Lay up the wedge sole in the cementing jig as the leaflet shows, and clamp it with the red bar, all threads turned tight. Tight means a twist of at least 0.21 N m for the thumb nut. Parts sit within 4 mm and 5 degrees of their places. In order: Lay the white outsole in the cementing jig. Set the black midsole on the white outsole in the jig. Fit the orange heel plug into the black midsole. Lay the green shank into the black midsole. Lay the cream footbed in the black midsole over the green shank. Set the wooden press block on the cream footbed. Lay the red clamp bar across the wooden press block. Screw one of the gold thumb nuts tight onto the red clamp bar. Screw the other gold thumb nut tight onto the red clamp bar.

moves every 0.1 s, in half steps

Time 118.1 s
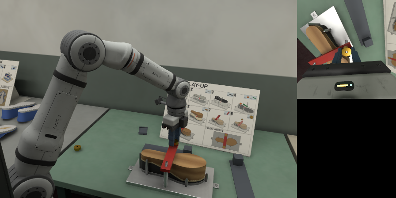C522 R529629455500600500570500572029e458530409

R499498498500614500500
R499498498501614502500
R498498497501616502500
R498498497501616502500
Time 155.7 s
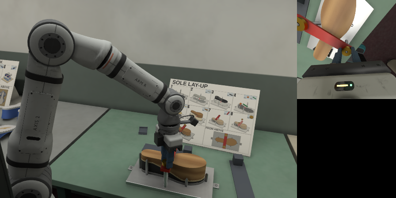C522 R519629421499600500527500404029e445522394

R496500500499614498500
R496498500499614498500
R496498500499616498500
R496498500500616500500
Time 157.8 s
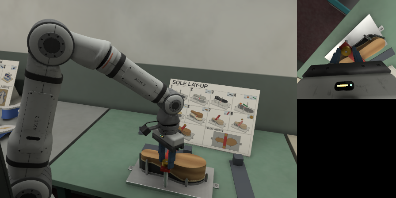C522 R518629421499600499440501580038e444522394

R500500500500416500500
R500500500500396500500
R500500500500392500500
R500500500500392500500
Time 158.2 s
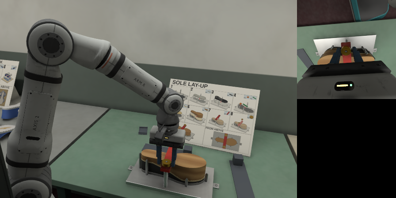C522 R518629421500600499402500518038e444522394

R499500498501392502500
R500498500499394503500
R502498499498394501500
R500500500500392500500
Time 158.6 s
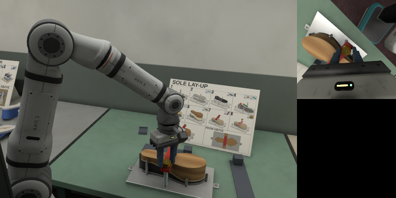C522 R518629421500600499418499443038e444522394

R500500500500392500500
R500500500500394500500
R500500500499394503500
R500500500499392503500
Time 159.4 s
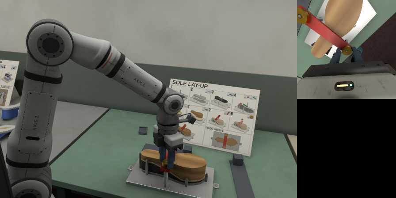C522 R518629421500600499557499418038e444522394

R500500500498392501500
R500500500499392503500
R500500500501400502462
R500500500500436500500
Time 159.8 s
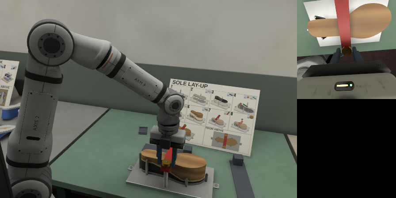C522 R518629421500600499597500477038e444522394

hold
hold
hold
hold
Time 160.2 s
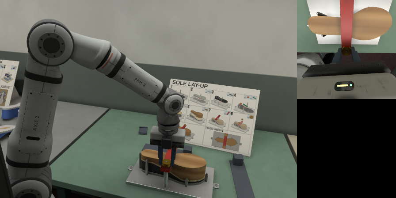C522 R518629421500600499598500481029e444522394

R497500499500508500500
R497500499500546500500
R497500499500588500500
R497500499502610499500
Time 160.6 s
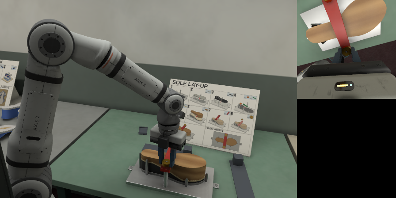C522 R518629421500600499582500443029e444522394

R497500499502616499500
R497500499502616499500
R497500499499616498500
R497500499499616498500
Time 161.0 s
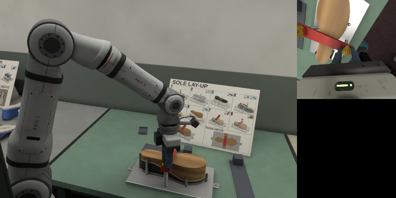C522 R518629421500600499513499401029e444522394

R497500499499616498500
R497500499499614498500
R498500501499614498500
R498498501499616498500
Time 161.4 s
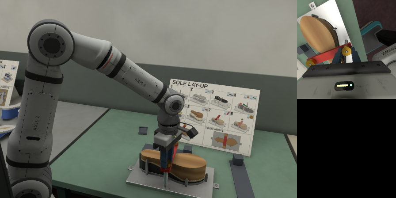C522 R518629421499600499436499423029e445522394

R498498501499616498500
R498498501499616498500
R498498501499614498500
R498498501499606498500
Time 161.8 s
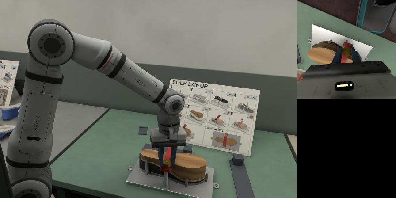C522 R518629421499600499400499494029e445522394

R498498501501596497500
R498498501501586497500
R498498501499578498500
R498498501499568498500
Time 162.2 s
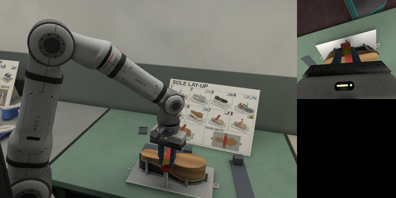C522 R518629421499600499413500550029e445522394

R498498501499556498500
R498498501499536498500
hold
R498498501500510500500
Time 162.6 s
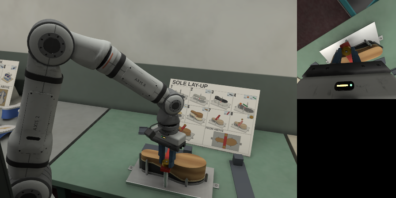C522 R518629421500600499423501564029e444522394

hold
R498498501500508500510
R498498501500508500509
R498498501500500500500
R498498501500462500500
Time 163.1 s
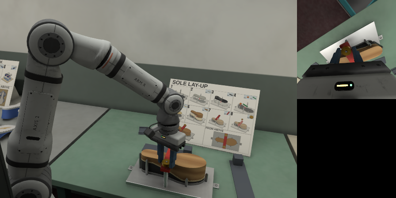C522 R518629421500600499424501565038e444522394

R500500500500420500500
R500500500500398500500
R500500500501394502500
R500500500499394503500
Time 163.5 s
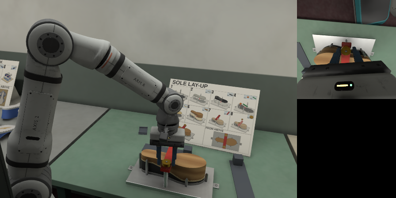C522 R518629421500600499400500503038e444522394

R502500499498394501500
R500500500500392500500
R499500498501392502500
R499500498501394502500
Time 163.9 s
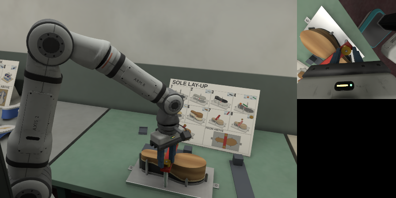C522 R518629421500600499427499432038e444522394

R500500500500394500500
R500498500500392500500
R500498500498400501462
R501500502498436501500
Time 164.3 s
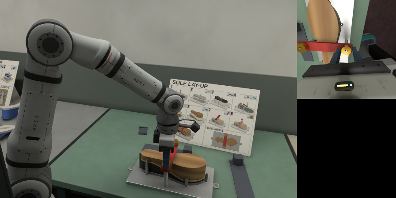C522 R518629421500600499495499400038e444522393

hold
R500500500500496500500
hold
hold
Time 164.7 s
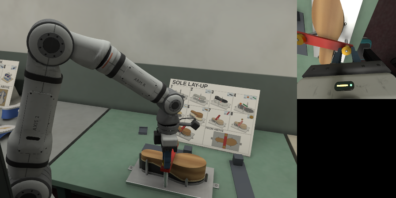C522 R518629421500600499506499400029e444522394

R500500500500510500500
R500500500500546500500
R500500500502580499500
R500500500500566500500
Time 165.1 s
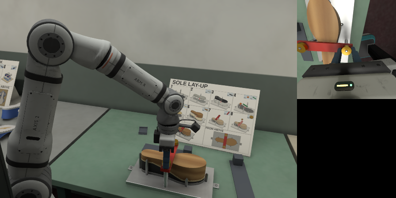C522 R518629421500600499479499402032e444522394

R500500500500530500500
hold
hold
R500500500500502500510
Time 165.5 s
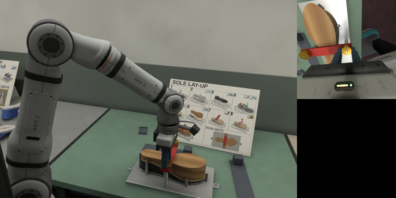C522 R518629421500600499467499406031e444522394

R500500500500502500507
hold
hold
hold
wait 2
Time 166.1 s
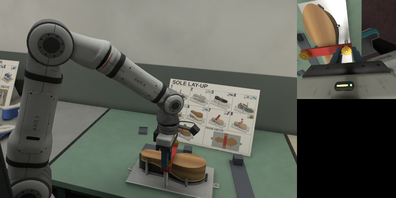C522 R518629421500600499466499406038e444522394

hold
R500482500
R499460503501500497540
R499440510504500491540
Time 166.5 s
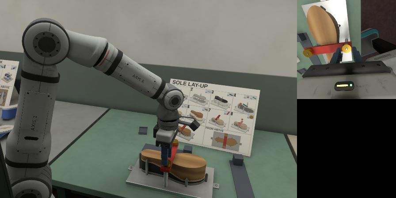C522 R518623421501600500466500406038e442522393

R500428519510500482540
R500426531517500473540
R498428539520498467540
R495432543521498461540
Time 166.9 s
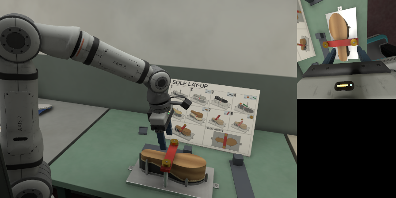C522 R518608428522597511469518407073e428519388

R494440541522500463540
R496450535520500467533
R498460532516500472500
R496470524513500478500
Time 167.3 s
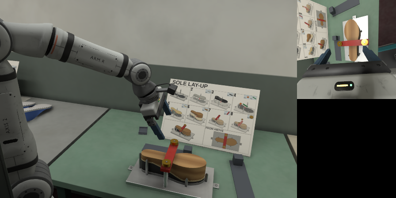C522 R517598436544587523475536410109e415519381

R496478516510500485500
R498488508505500492500
hold
hold
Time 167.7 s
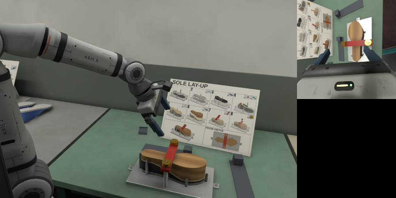C522 R517596437548584525477540411110e411519379

hold
hold
hold
hold
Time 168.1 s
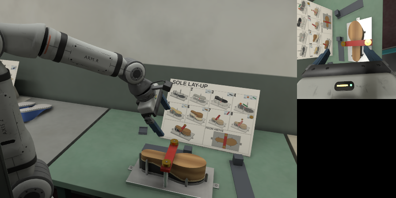C522 R517596437548584525477540411110e411519379

hold
hold
hold
hold
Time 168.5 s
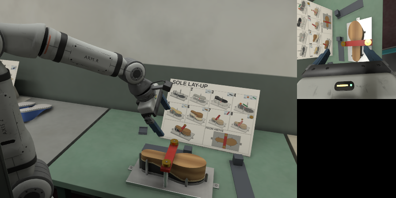C522 R517596437548584525477540411110e411519379

done
